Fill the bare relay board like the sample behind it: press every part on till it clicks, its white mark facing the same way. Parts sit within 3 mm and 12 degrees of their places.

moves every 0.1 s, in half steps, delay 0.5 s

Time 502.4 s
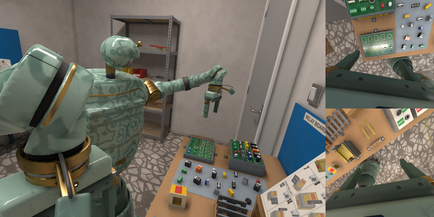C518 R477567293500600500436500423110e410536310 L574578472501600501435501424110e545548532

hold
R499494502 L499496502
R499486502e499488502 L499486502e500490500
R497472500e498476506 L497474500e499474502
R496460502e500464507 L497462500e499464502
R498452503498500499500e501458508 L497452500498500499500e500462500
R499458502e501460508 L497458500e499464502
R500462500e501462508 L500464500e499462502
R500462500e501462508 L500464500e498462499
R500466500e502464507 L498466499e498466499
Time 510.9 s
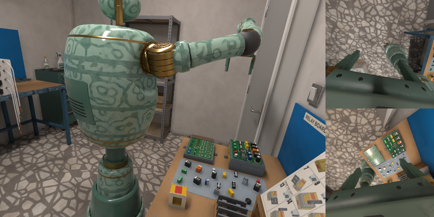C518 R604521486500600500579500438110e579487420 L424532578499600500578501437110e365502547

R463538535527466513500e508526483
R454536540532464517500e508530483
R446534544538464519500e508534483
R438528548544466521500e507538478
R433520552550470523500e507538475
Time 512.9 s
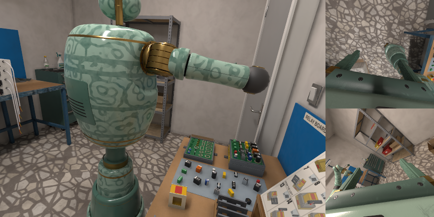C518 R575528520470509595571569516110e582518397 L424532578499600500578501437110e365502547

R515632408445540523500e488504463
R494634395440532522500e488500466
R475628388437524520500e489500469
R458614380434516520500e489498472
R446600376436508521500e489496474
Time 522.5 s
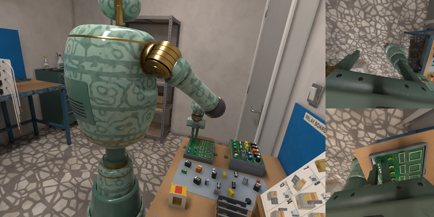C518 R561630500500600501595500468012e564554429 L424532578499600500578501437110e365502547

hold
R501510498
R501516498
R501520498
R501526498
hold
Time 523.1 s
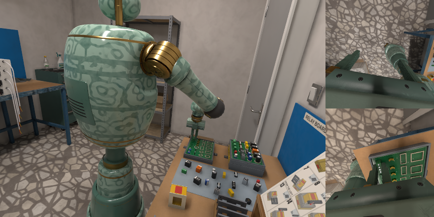C518 R561632500500600501595501468012e563555430 L424532578499600500578501437110e365502547

hold
hold
hold
hold
R501508498
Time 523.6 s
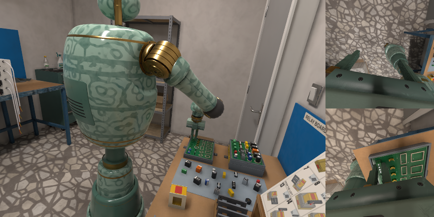C518 R561632500500600501595500468012e563555430 L423532578499600500578501437110e365502547

R501494498
R501490498
hold
hold
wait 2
R500502500
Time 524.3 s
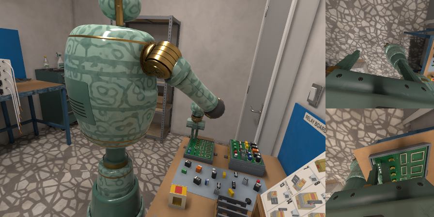C518 R561632500499600501595501468012e563555430 L424532579499600500578501437110e365502547

R500506500498500499510
R501506498498500499506
hold
hold
hold
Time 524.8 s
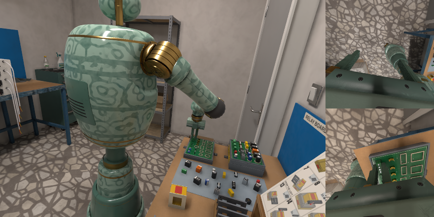C518 R561631500499600501595501468012e563555429 L424532578499600500578501437110e365502547

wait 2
R498452499
R498406496500498500500
R493390480500492500500
R482402454499482502520
R473414419499468502500
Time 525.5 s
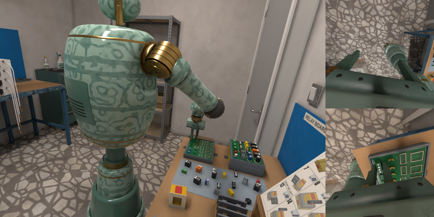C518 R561632500500600500595500468018e563555430 L424532578499600500578501437110e365502547

R470424391499456502500
R475438381497450500500
R484450382497448500500
R495464388497448500500
R506478394497448500500
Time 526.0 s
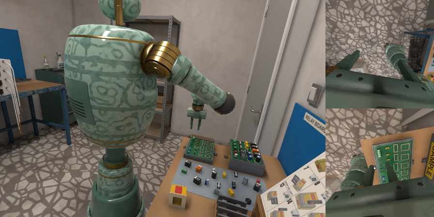C518 R559610494500600501597500477038e570547423 L424532578499600500578501437110e365502547

R520496402497448500500
R530512407499448502500
R543526414499450502500
R554534423498450499500
R566542430498448499500
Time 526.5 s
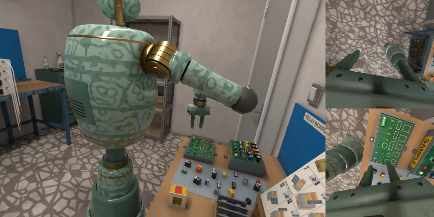C518 R555597465501600501598499521038e577536397 L424532578499600500578501437110e365502547

R577546435500448500500
R588552441500448500500
R598558447500448500500
R608564454500450500500
R609568463500452497500
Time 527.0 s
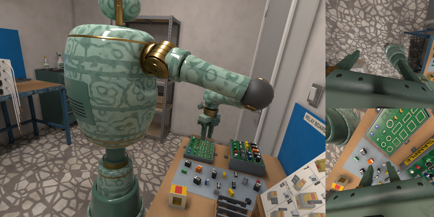C518 R566602443500600500578500562038e574526375 L424532578499600500578501437110e365502547

R587576476500464497500
R558578486501476498500
R526562495
R507538500
R499516502
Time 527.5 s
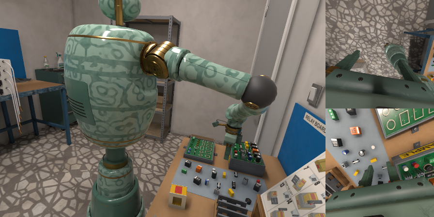C518 R591618429499600500543500590038e572523369 L424532578499600500578501437110e365502547

R499506502
hold
R499500502
hold
hold
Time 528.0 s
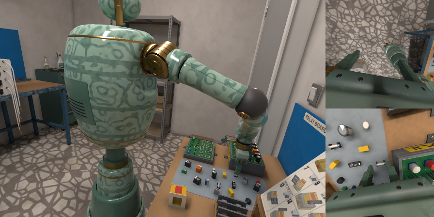C518 R601633426500600501530499595038e572533376 L424532578499600500578501437110e365502547

hold
R503506502498502499500
R506512502498504499500
R506516502
R502516501
R500512500
hold
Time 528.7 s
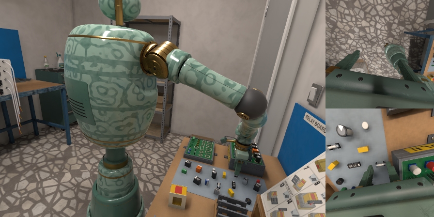C518 R601633426500600501530499595038e572533376 L424532578499600500578501437110e365502547

hold
R498500499500500500462
hold
hold
hold
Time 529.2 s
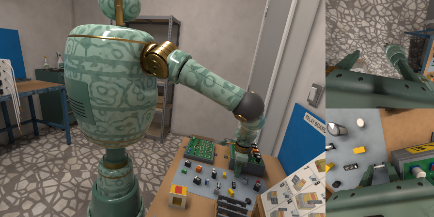C518 R602637426500600500531500595038e572536378 L424532578499600500578501437110e365502547

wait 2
R500456500
R499416502
R500408500
R496428502
R483448515
R466466535
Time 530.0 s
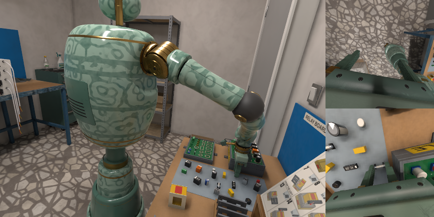C518 R602637426500600500531500595031e572536378 L424532578499600500578501437110e365502547

R443484565e509508522
R425494591
R420500608
R424502613500500503500
R434500616
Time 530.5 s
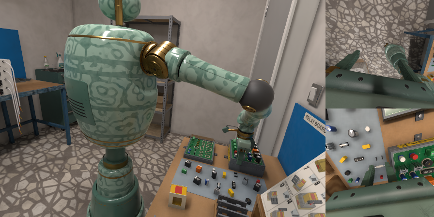C518 R601619428501600500531500595031e572526372 L424532578499600500578501437110e365502547

R443500618
R451502624
R459504627
R469512627
R478522621
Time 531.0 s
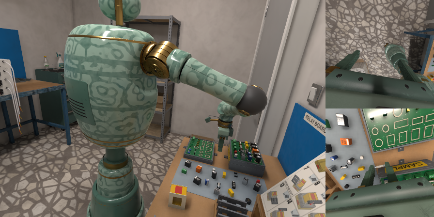C518 R583617451500600500531500595031e575534384 L424532578499600500578501437110e365502547

R487538593
R494550558
R499546524
R501534506
R501518498
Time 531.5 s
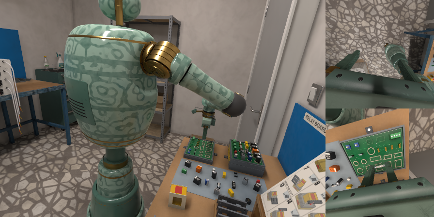C518 R571618483499600499531501595031e573545412 L424532578499600500578501437110e365502547

R502508497
hold
R501500498
hold
hold
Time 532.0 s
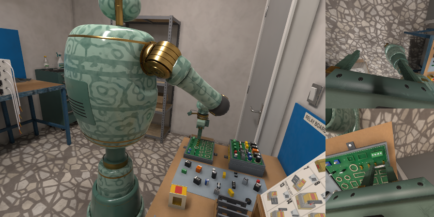C518 R569628497499600500531500595031e566551428 L424532578499600500578501437110e365502547

hold
R498500499501502498500
R498502499
R498506499
R500508500
R500508500
R500508500
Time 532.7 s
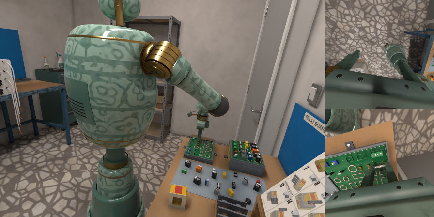C518 R569629497500600500531500595031e566552428 L424532578499600500578501437110e365502547

hold
hold
hold
R500502500
R500500500500500500510
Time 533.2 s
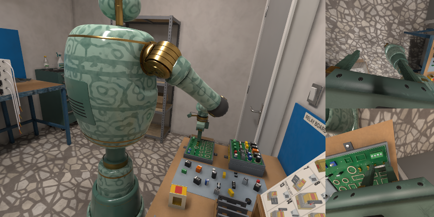C518 R569631497500600500532499595031e566553428 L424532578499600500578501437110e365502547

R500500500500500500506
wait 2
R498496499
R498490499
R500484500
R500488500
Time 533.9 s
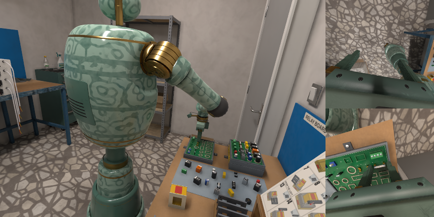C518 R569631497500600500532500595041e566553428 L424532578499600500578501437110e365502547

R500494500
hold
R501498498500500500463
hold
hold
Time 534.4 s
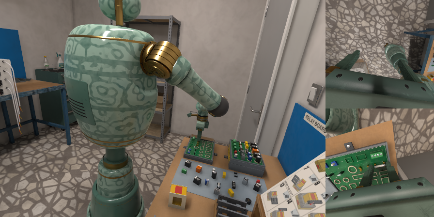C518 R569629497500600501532499595037e566552427 L424532578499600500578501437110e365502547

hold
R498502499
R498506499
R500510500
R500518500
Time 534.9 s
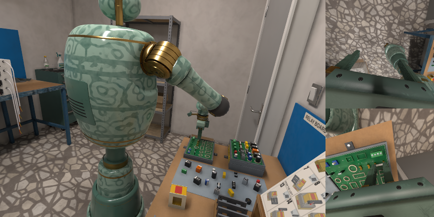C518 R569628497500600500532499595004e566552427 L424532578499600500578501437110e365502547

R500524500
R500528497
R500528497
R500528497
hold
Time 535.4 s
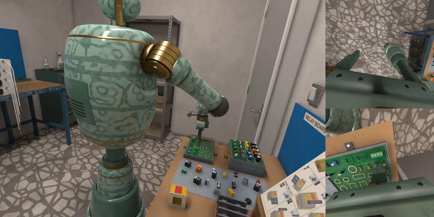C518 R569630497500600500532499595000e566552427 L424532578499600500578501437110e365502547

hold
R500490497
R499454494499502502500
R505442481500512500500
R508460456500526500524
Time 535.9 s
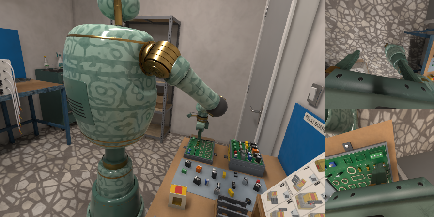C518 R569631497501600501532499595000e565553428 L423532578499600500578501437110e365502547

R515484418500548500500
R525494388500568500500
R530498375500576500500
R530500372500578503500
R528500371500578503500
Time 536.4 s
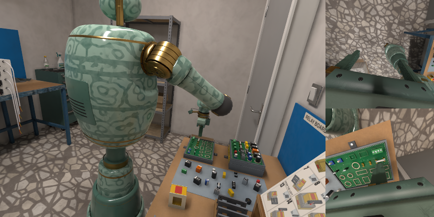C518 R570623495501600500537500593000e568550425 L424532579499600500578501437110e365502547

R528498371499578502500
R529498373500578500500
R529502373500576500500
R527510375500574500500
R525516385499570502500
